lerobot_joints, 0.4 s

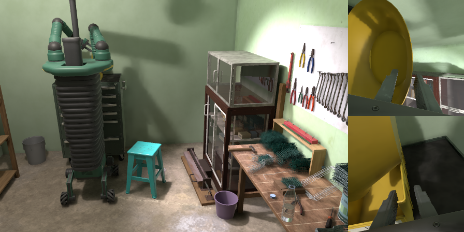R joints -22 56 -2 120 16 -51 1, 590 -75 434, 82 5 -57, 6 -100 0, 33. L joints 6 45 13 78 55 52 -39, 648 -23 654, 24 -77 -60, -23 -64 73, 33. Torso joints 868. Base. Camera -2497 -585 1021, 94 -9 -34, -9 -100 0
{"right_j1.pos": -21.7, "right_j2.pos": 56.0, "right_j3.pos": -2.5, "right_j4.pos": 120.4, "right_j5.pos": 16.4, "right_j6.pos": -51.2, "right_j7.pos": 1.4, "right_grip.pos": 30, "left_j1.pos": 6.1, "left_j2.pos": 44.8, "left_j3.pos": 13.3, "left_j4.pos": 77.9, "left_j5.pos": 55.0, "left_j6.pos": 52.0, "left_j7.pos": -38.6, "left_grip.pos": 30, "t1.pos": 867.7, "forward.pos": 0.0, "left.pos": 0.0, "turn_left.pos": 0.0}

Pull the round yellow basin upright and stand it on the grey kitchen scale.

{"right_j1.pos": -21.5, "right_j2.pos": 56.7, "right_j3.pos": -2.5, "right_j4.pos": 119.3, "right_j5.pos": 16.2, "right_j6.pos": -50.7, "right_j7.pos": 1.3, "right_grip.pos": 30, "left_j1.pos": 5.8, "left_j2.pos": 45.1, "left_j3.pos": 13.5, "left_j4.pos": 78.0, "left_j5.pos": 55.1, "left_j6.pos": 51.4, "left_j7.pos": -38.7, "left_grip.pos": 30, "t1.pos": 867.7, "forward.pos": 0.0, "left.pos": 0.0, "turn_left.pos": 0.0}
